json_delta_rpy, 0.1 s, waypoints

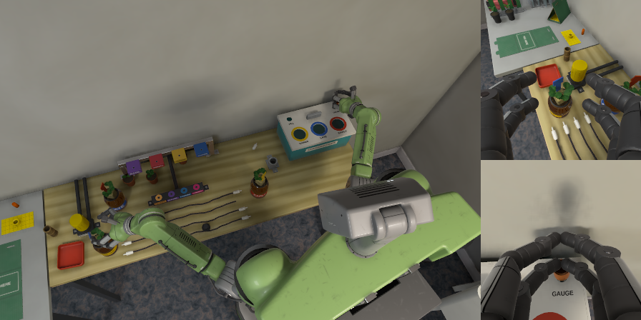R 633 -569 205, 83 -21 -52, -24 -97 0, 0, tips 19 -6 147, 18 7 148, -18 7 147, -18 -7 147. L 523 546 282, 48 66 -57, 81 -59 0, 57, tips 18 37 147, 18 -37 147, -18 -37 147, -18 37 147. Base. Camera -3 323 1446, 40 -25 -88, -49 -87 2

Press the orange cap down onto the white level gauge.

{"right": {"position": {"x": -1.1, "y": 1.3, "z": -16.4}, "rotation": {"roll": -0.1, "pitch": 0.2, "yaw": 0.1}, "thumb": {"thumb_x": 0.0, "thumb_y": 4.7, "thumb_z": -1.9}, "index": {"index_x": 0.0, "index_y": -7.7, "index_z": -2.8}, "middle": {"middle_x": 0.0, "middle_y": -5.9, "middle_z": -2.0}, "ring": {"ring_x": 0.0, "ring_y": 5.9, "ring_z": -2.0}}, "left": {"position": {"x": 1.1, "y": -0.9, "z": -0.1}, "rotation": {"roll": 0.0, "pitch": 0.1, "yaw": 0.0}, "thumb": {"thumb_x": 0.0, "thumb_y": 0.2, "thumb_z": 0.2}, "index": {"index_x": 0.0, "index_y": 0.4, "index_z": 0.2}, "middle": {"middle_x": 0.0, "middle_y": 0.4, "middle_z": 0.2}, "ring": {"ring_x": 0.0, "ring_y": -0.4, "ring_z": 0.2}}, "base": {"forward": -0.1, "left": 0.0, "turn_left": 0.0}}
